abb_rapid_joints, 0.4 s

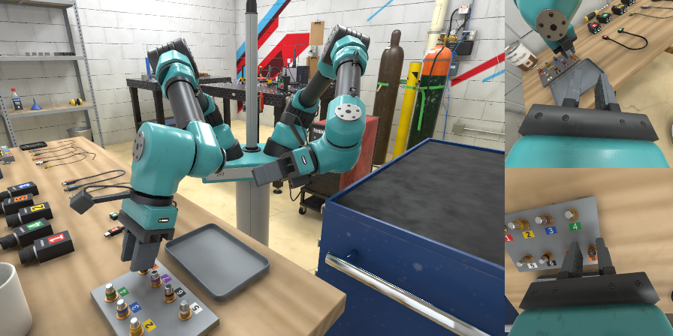R joints 0 56 65 -47 55 -101, 834 -345 927, 21 -29 -93, -81 -58 0, 25. L joints -14 55 71 71 56 33, 711 -109 1009, 9 -97 -23, -87 3 -49, 25. Camera 1264 -222 1250, -92 16 -37, 17 99 0
T_ROB_R: MoveAbsJ [-0.4,55.9,65.1,-46.6,54.9,-101.0], vmax, fine, tool0;
T_ROB_R: g_MoveTo 25.3;
T_ROB_L: MoveAbsJ [-13.8,55.0,71.5,71.3,56.3,33.0], vmax, fine, tool0;
T_ROB_L: g_MoveTo 24.7;

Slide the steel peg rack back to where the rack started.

T_ROB_R: MoveAbsJ [-0.9,54.4,65.9,-46.0,55.8,-101.3], vmax, fine, tool0;
